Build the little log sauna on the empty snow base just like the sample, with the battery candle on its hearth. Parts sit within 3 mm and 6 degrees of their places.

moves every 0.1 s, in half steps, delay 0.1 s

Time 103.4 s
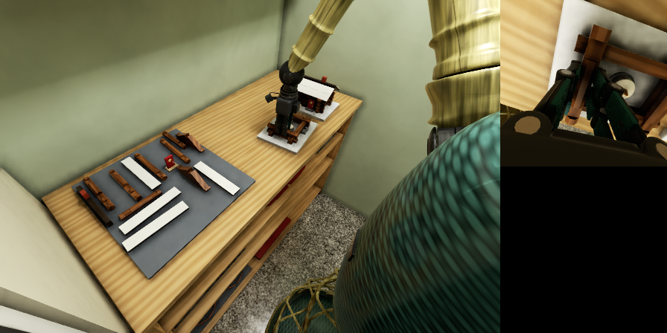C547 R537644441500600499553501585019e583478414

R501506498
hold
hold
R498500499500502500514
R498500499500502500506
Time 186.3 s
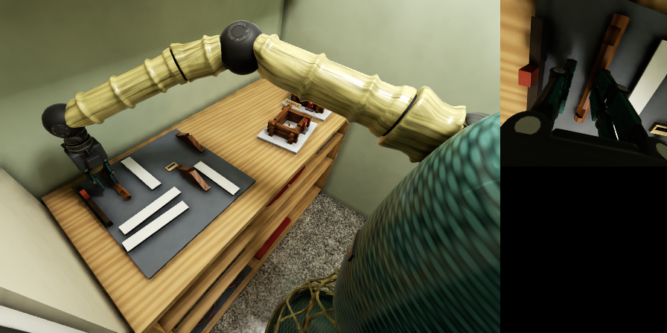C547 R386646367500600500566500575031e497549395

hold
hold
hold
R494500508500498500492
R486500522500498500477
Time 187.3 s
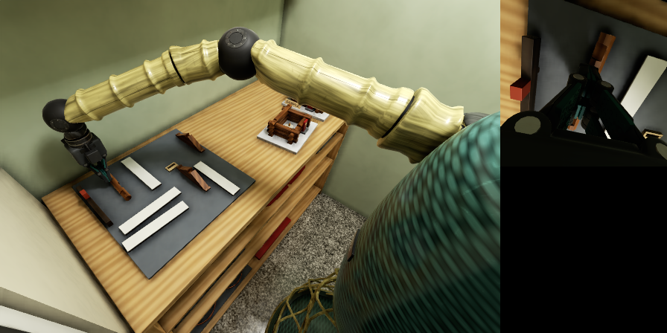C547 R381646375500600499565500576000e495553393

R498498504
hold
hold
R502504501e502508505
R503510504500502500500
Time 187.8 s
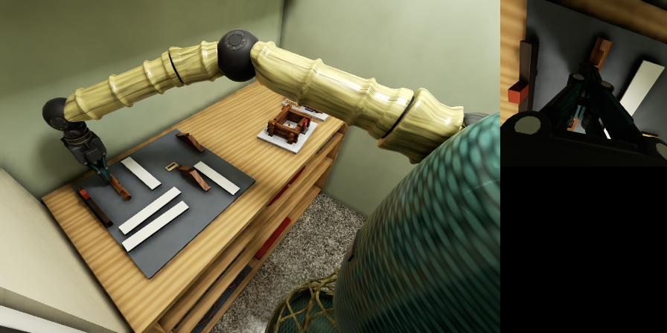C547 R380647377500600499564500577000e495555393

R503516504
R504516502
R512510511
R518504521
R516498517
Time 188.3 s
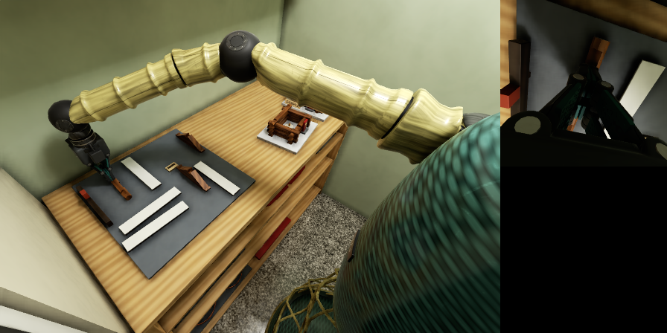C547 R382649379500600499565500576000e496556395

R510490503500500500531
R518484482
R534484466e517472520
R541490460e520472522
R539496464e517472515
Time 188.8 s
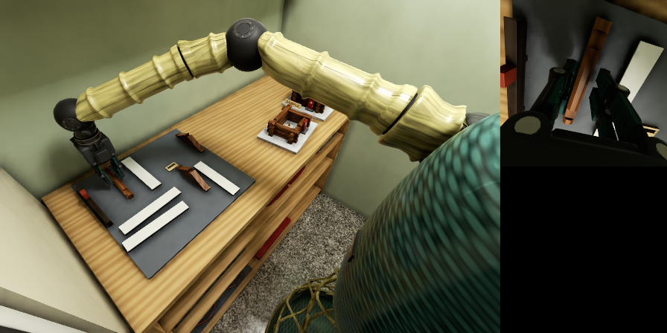C547 R389646374500600500565500576031e500549400

R524498476e511486510
hold
hold
hold
R501506498500502500500
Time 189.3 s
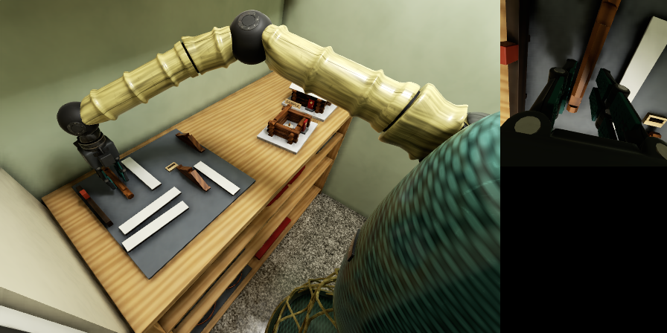C547 R392646371500600499565500576031e502547402

R501512498500506500500
R502522501
R502530501
R500528500
R498518499
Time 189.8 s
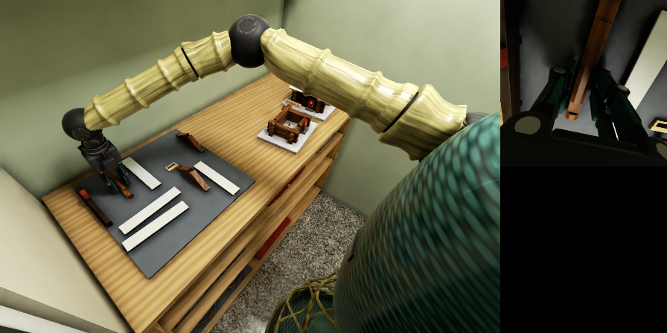C547 R393651371500600499567500574031e501549401

R498506499500500500500
hold
hold
R500500500500500500491
hold
hold
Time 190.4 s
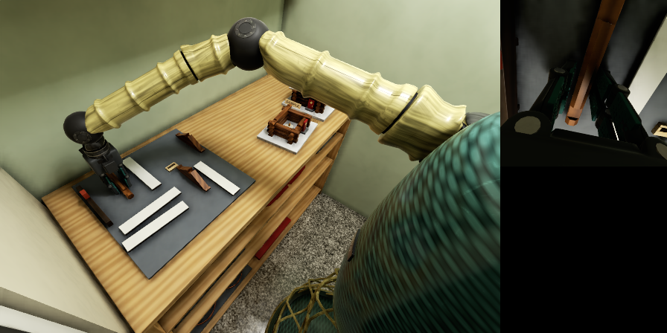C547 R392653371500600499567500574030e500551401

hold
R500498500500500500489
hold
hold
hold
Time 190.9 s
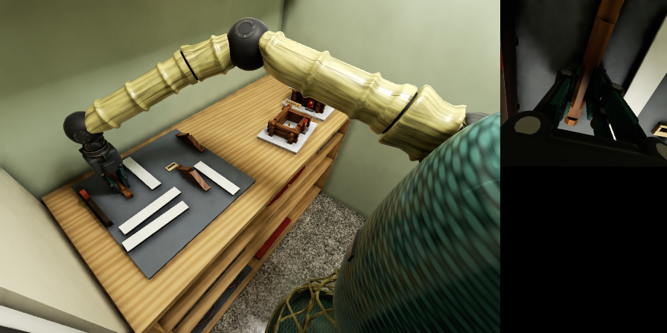C547 R392653371501600499567500574019e500551401

R501496498
R501484498
R504466502e510482507
R512444506500504500500e519470516
R529432513500508500500
R557442525500514500500
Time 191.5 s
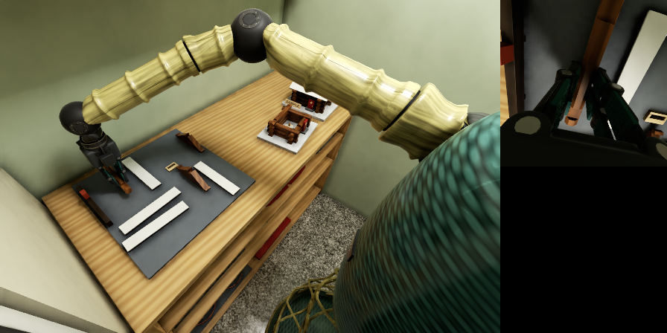C547 R394644372500600499569500573019e503546402

R581460535498520499500e564446558
R593478542499522497500e575454564
R598488546499524497500e576460562
R599492544499524497500e578464558
R599492544499524497500e580468555
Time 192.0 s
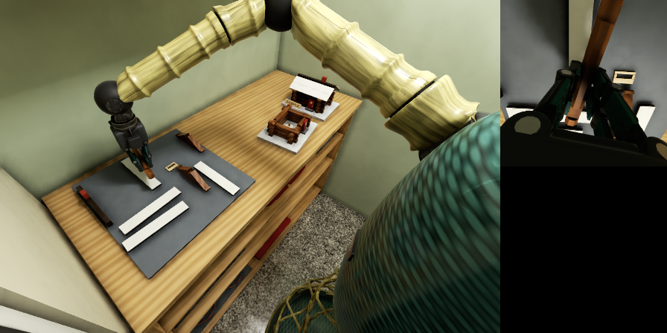C547 R417636382500600499581501558019e520532417

R599494544501526498500e582466550
R599494544500526500500e583470548
R599494544499524497500e585474544
R598492546499524497500e586480542
R597492543501524498500e588480539
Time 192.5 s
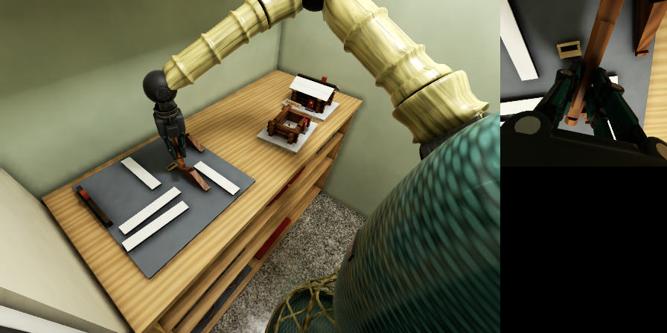C547 R443634394499600499592501538019e543523430

R599492544501524498500e592480536
R599494544501524498500e593484533
R599494544499526497500e597486530
R599494544499526497500e600492529
R596492545501524498500e602500528
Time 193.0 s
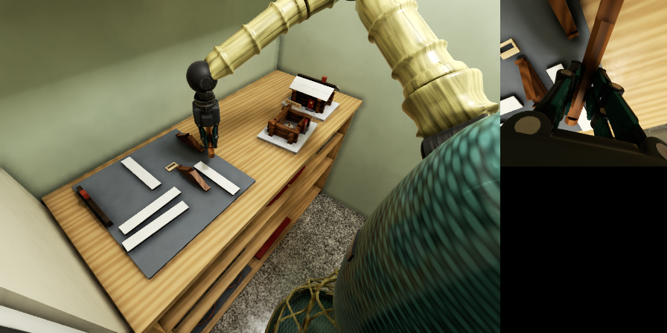C547 R472631407499600500599501514019e574518441

R596492545501524498500
R599494544501524498500
R599494544501526498500e612514518
R599492544501526498500e615526517
R599492544501524498500e620530513
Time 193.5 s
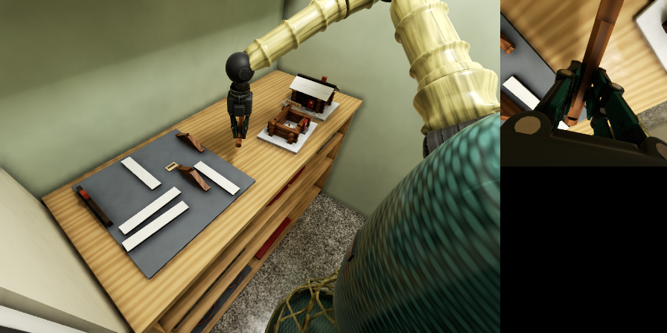C547 R496630418499600500600501493019e599520446

R599494544501524498500e620536508
R599494544499526497500e624548504
R596492545499524497500e624562499
R592494543502524496500e619576496
R588494539502522496500e614592494
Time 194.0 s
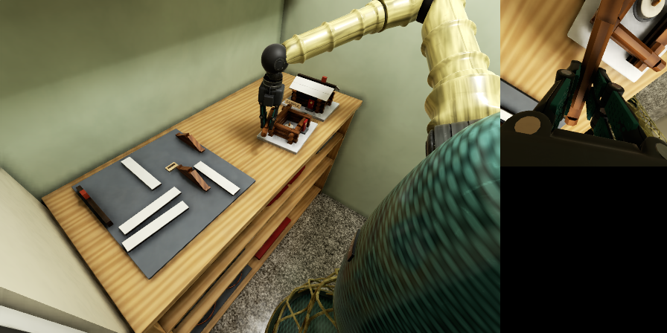C547 R522627430499600500596501471019e634533448

R576496532502518496500e597600492
R562498528502516496500e580600490
R554500526502514496500e563610488
R551500524501514498500e556632484
R555504524499514497500e548638477
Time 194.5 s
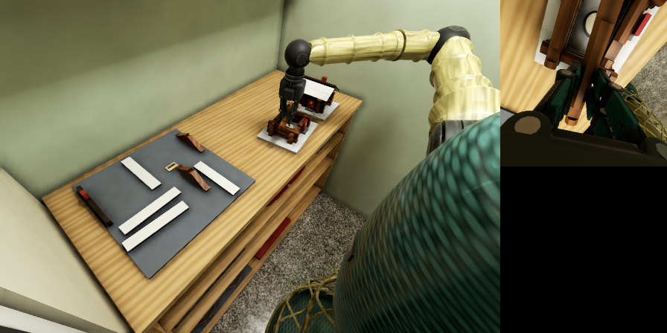C547 R542626439499600500589501455019e663571444

R559510526499514497500e550616469
R553520523502514496500e542574470
R541524517502512496500e533542476
R522526509e518512487
R509526505e514492494
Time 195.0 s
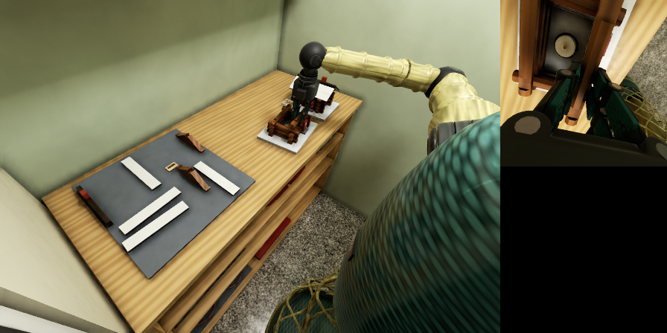C547 R554631444500600500584500446019e673591437

R502516501
hold
hold
R501506498
R503512499
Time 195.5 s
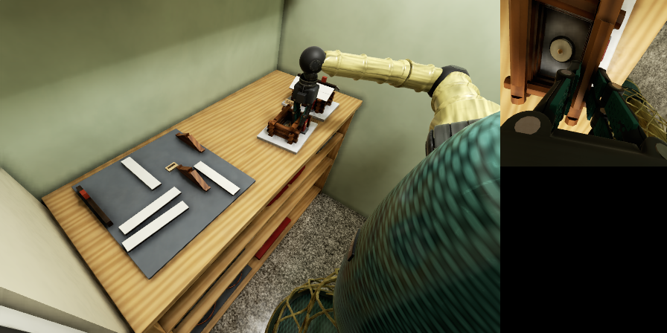C547 R554634445500600500584500446019e673589437

R502516501
R500518500
R498516499502500501500
R498510499
hold
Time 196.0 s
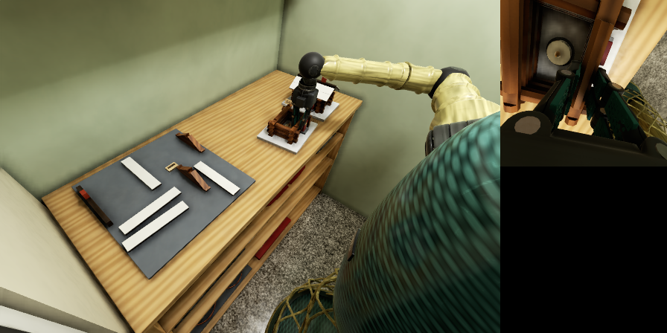C547 R554638445500600501584501446019e674590436

hold
R500502500500500500515
R500502500500500500506
hold
R499500497501500498500
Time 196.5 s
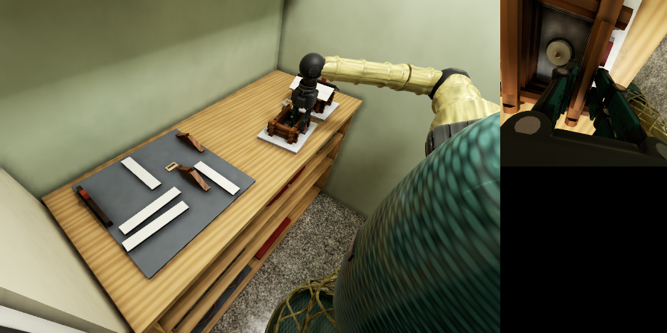C547 R554639445499600500584501446025e674591436

R499490497
R499476497
R492464494500498500500
R477458484500492500500
R455462470500482500500
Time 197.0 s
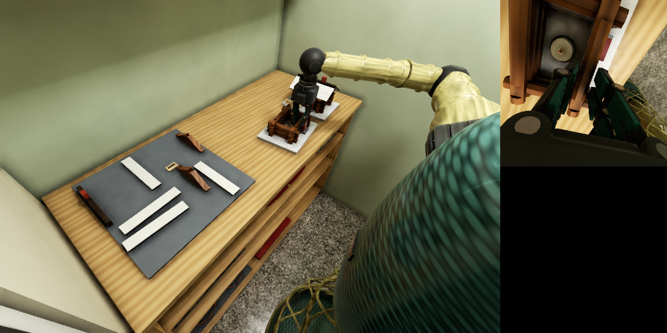C547 R553633444500600501585501447025e673589437

R431476455500472500500
R419490447500468500500
R414498444500466500500
R415504442500464500504
R415504442499464502500
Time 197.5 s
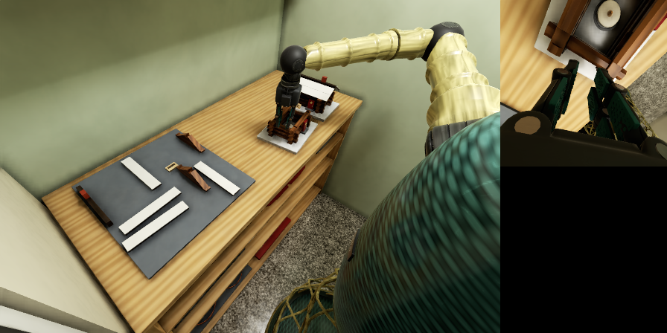C547 R531630430501600501597500475027e648553449

R412506443497464501500
R412506443497464501497
R411504442499464502500e381436504
R411504441499464502500e383454500
R413506441499466502500e383462496
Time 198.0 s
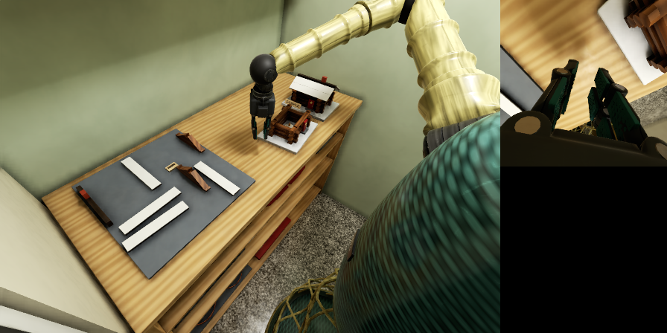C547 R510631416501600501600499505026e621534451

R412506443499466502500e384468489
R411504442499464502500e386474486
R411504442499464502500e389484483
R411506442499464502505
R412506443499464502500
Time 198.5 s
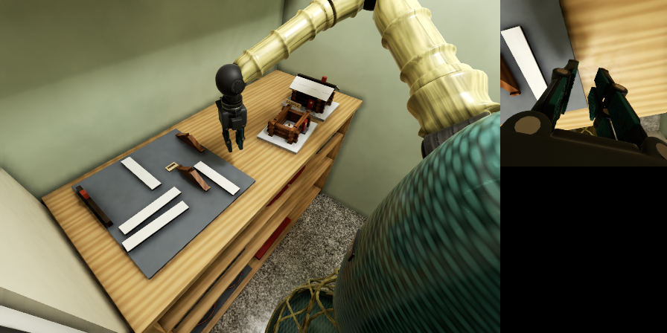C547 R486633401501600501593499537026e588525447

R412506443499464502500e399498473
R412506443499464502500e404506473
R417506448499466502500e411508472
R427506453499470502500e423508471
R440508460499474502500e438512477
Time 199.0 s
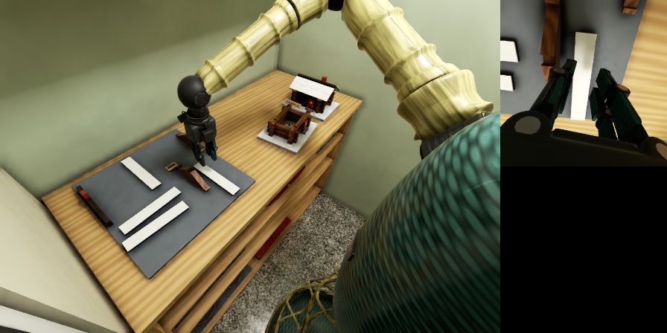C547 R461635385501600500575499567031e556525438

R451508468499480502503
R464508479499486502500
R476512485500492500500
R488510492500496500496
hold
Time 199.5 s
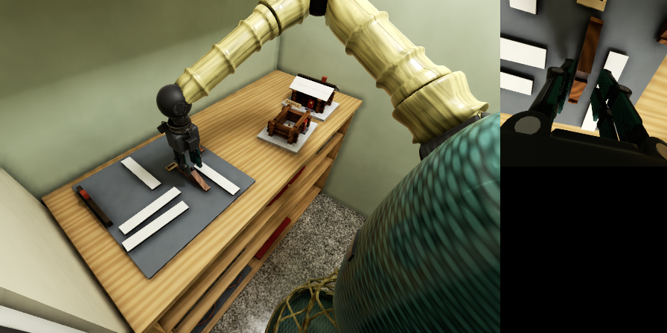C547 R453637380501600500566499575034e547527434

hold
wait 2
R498500499
hold
hold
R500508500499498502500
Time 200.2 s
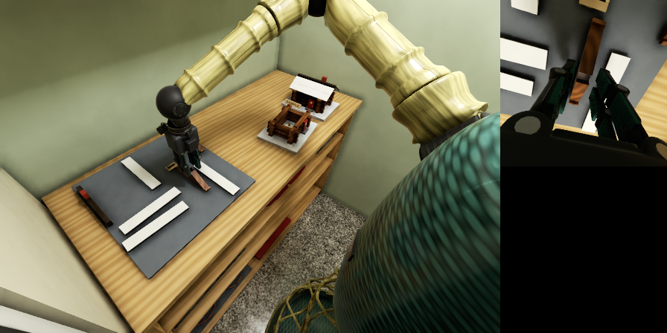C547 R453638380501600500566500575030e546527434

R500520500
R500528500e494518503
R500530500e492520503
R500526500e491514500
R500518500e496510503
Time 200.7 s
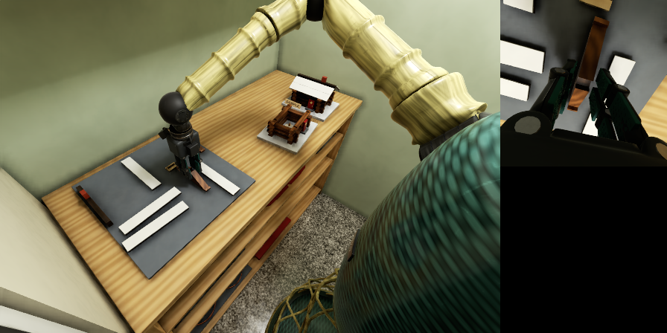C547 R453643380500600499565500576030e545530435

Re497506501
hold
hold
R500500500500500500491
hold
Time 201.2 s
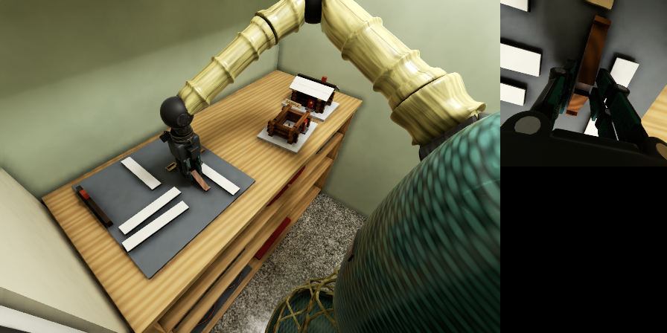C547 R453645380500600499565501576028e545532435

hold
hold
R499500497500500500490
hold
hold
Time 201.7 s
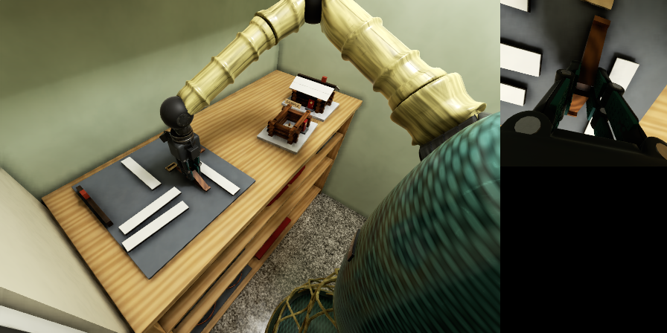C547 R452645380500600499565501576020e544532435

hold
R500496500
R500482500
R504464502
R517452511e533478510
R534446526e554480521
R558456548500498500500e580486533
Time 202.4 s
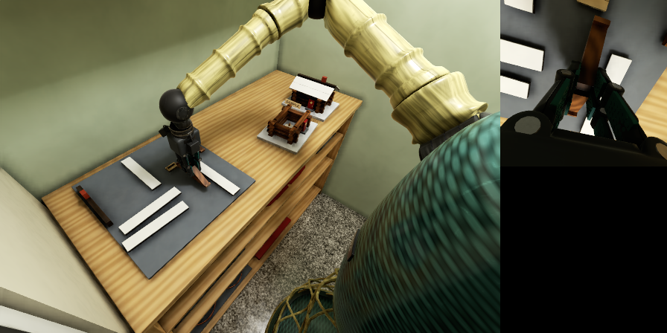C547 R454639381500600500565501576020e548528435

R574468566500496500500e598490537
R583478570e606498539
R583480570501498498500e608504536
R583484570501496498500e610510532
R584486573e611516529
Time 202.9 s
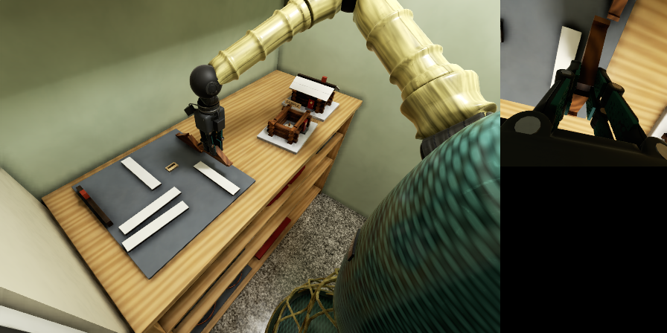C547 R475630400499600500563501577020e581527447

R584484573501496498500e611518524
R585484571e612526520
R583484570501498498500e614530514
R583484570501496498500e614534510
R584486573e614540505
